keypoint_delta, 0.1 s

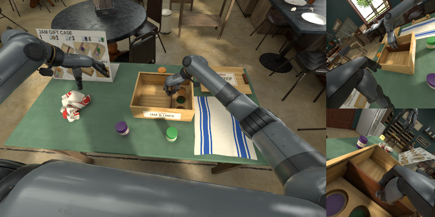R 45 584 469, -5 100 -2, -100 -5 4, 0, tips 16 39 123, 24 55 124, 6 54 124, -14 43 57. L -297 405 396, 0 100 0, -74 0 -67, 96, tips 17 13 122, 29 -106 123, 6 -107 125, -18 -107 121. Base. Head 8 58. Camera 666, 0 85 53, 100 0 0

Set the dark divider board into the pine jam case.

R500506499500500500500500500t505530485i499483492m500485492r500500500 L500500500 B500500500 E500500
